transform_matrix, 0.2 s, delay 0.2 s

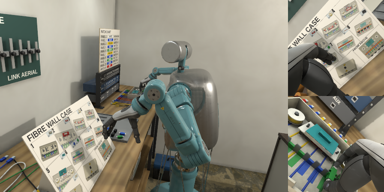R 447 -653 36, 1 0 -100, 100 5 1, 21, tips 15 22 124, 15 71 125, 6 45 63. L 271 541 199, 0 0 -100, -100 0 0, 96, tips 15 12 123, 21 -106 124, 4 -106 125. Base. Camera 79 1179 574, 18 -94 -30, -97 -22 8
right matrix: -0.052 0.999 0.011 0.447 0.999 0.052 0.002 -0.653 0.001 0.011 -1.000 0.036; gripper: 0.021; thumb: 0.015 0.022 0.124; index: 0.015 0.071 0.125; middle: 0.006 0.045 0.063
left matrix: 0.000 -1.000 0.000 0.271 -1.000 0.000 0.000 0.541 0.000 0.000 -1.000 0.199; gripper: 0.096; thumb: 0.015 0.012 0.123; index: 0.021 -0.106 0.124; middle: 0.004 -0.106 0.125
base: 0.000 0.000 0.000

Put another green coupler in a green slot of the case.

right matrix: -0.052 0.999 0.012 0.447 0.999 0.052 0.002 -0.653 0.001 0.012 -1.000 0.031; gripper: 0.025; thumb: 0.015 0.019 0.124; index: 0.015 0.074 0.125; middle: 0.007 0.045 0.063
left matrix: -0.001 -1.000 0.000 0.271 -1.000 0.001 0.000 0.541 0.000 0.000 -1.000 0.199
